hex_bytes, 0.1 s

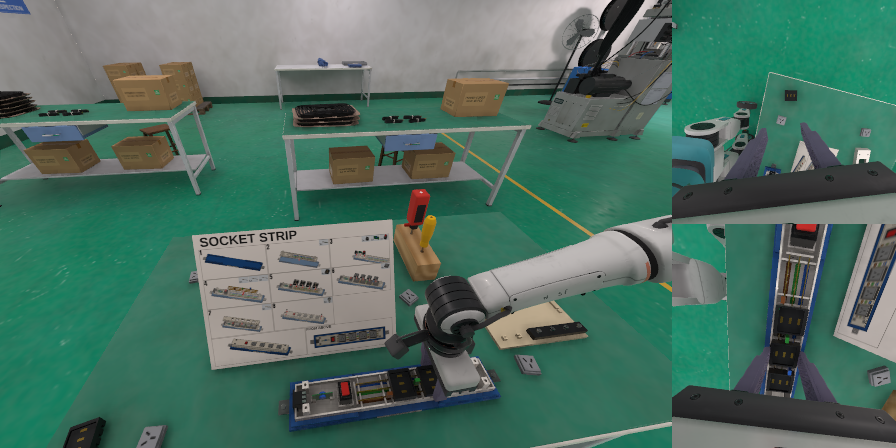R 196 548 204, 14 99 2, -12 0 99, 50. L -397 283 104, 0 100 0, -50 0 87, 61. Base. Camera 1390, 0 61 79, 100 0 0

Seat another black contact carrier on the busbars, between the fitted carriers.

80080080080080080085F800800800800800800860800800800
